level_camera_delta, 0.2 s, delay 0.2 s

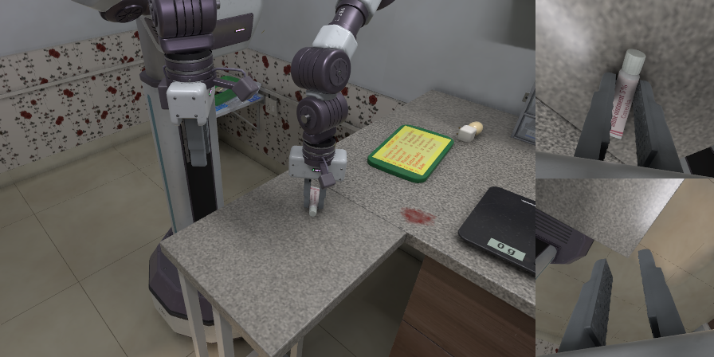R -105 328 500, 0 100 0, -1 0 -100, 27. L 100 534 625, 0 100 0, -99 0 16, 19. Camera 536, 0 59 81, 100 0 0

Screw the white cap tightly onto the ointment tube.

R501500500 L501500500500500500511
